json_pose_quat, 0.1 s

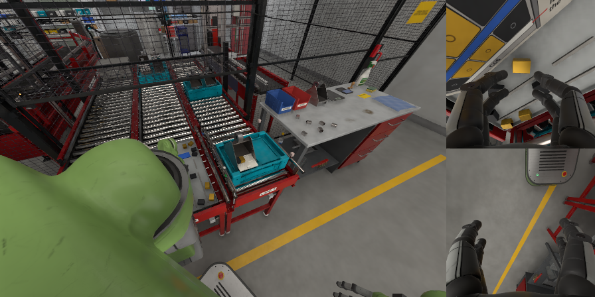R 354 -291 171, 0 0 -100, 0 100 0, 126, tips 18 -74 147, 18 74 147, -18 74 147, -18 -74 147. L 293 595 69, 3 -8 -100, 91 40 0, 43, tips 18 29 147, 18 -30 147, -18 -29 147, -18 30 146. Base. Head 43 46. Camera 91 57 844, 51 47 -72, 68 -73 0
{"right": {"position": [0.354, -0.291, 0.171], "rotation": [0.001, 0.000, -1.000, 0.000], "gripper": 0.126, "thumb": [0.018, -0.074, 0.147], "index": [0.018, 0.074, 0.147], "middle": [-0.018, 0.074, 0.147], "ring": [-0.018, -0.074, 0.147]}, "left": {"position": [0.293, 0.595, 0.069], "rotation": [0.038, 0.545, 0.837, -0.026], "gripper": 0.043, "thumb": [0.018, 0.029, 0.147], "index": [0.018, -0.030, 0.147], "middle": [-0.018, -0.029, 0.147], "ring": [-0.018, 0.030, 0.146]}, "base": [0.000, 0.000, 0.000], "head": [0.750, 0.799]}

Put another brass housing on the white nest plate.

{"left": {"position": [0.293, 0.595, 0.054], "rotation": [0.034, 0.545, 0.837, -0.021], "gripper": 0.042, "thumb": [0.018, 0.029, 0.146], "index": [0.018, -0.029, 0.146]}}
